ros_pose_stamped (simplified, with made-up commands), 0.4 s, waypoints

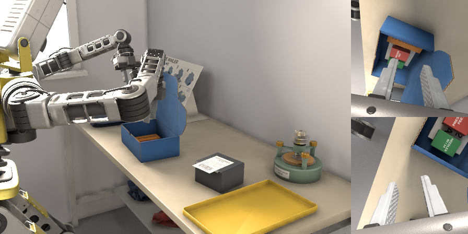R 444 -126 190, -6 14 -99, 76 65 4, 34. L 503 228 223, 2 -42 -91, 99 15 -5, 34. Base. Camera -28 -1355 612, 40 86 -31, 91 -42 0
right_pose: {position: {x: 0.4439, y: -0.1256, z: 0.1898}, orientation: {x: -0.414, y: -0.907, z: -0.049, w: 0.056}}
right_gripper: {position: 0.0339}
left_pose: {position: {x: 0.5032, y: 0.2278, z: 0.2234}, orientation: {x: 0.635, y: 0.743, z: -0.156, w: 0.147}}
left_gripper: {position: 0.0337}
base: {forward: 0.0000, left: 0.0000, turn_left: 0.000}

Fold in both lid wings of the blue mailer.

right_pose: {position: {x: 0.4891, y: -0.1349, z: 0.2192}, orientation: {x: -0.569, y: -0.813, z: -0.083, w: 0.088}}
left_pose: {position: {x: 0.5780, y: 0.2369, z: 0.2221}, orientation: {x: 0.676, y: 0.677, z: -0.212, w: 0.200}}
base: {forward: 0.0001, left: 0.0002, turn_left: 0.000}
